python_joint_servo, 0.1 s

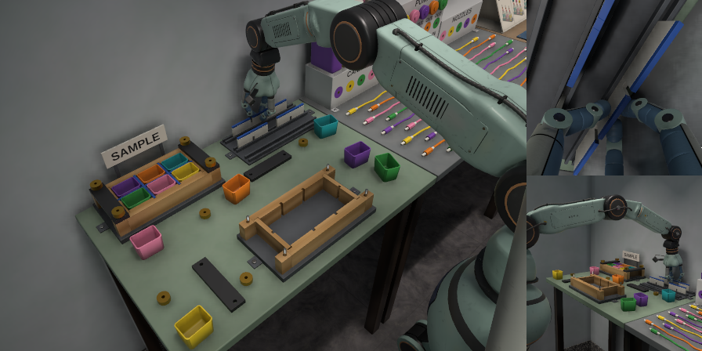R joints 7 62 44 3 55 -8, 702 -88 821, 17 0 -99, 99 -1 17, 11, tips 0 -13 147, 12 7 147, -12 7 147. Torso joints 251. Base. Camera -93 534 1496, 59 -46 -67, -65 -76 -5
arm.servo_j([0.127, 1.083, 0.767, 0.050, 0.964, -0.140])
arm.gripper.move(0.011)
arm.move_thumb(0.000, -0.013, 0.147)
arm.move_index(0.012, 0.007, 0.147)
arm.move_middle(-0.012, 0.007, 0.147)
torso.move(0.251)
base.move(0.000, 0.000, 0.000)

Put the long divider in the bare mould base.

arm.gripper.move(0.000)
arm.move_thumb(0.000, -0.010, 0.147)
arm.move_index(0.006, 0.004, 0.147)
arm.move_middle(-0.008, 0.004, 0.146)
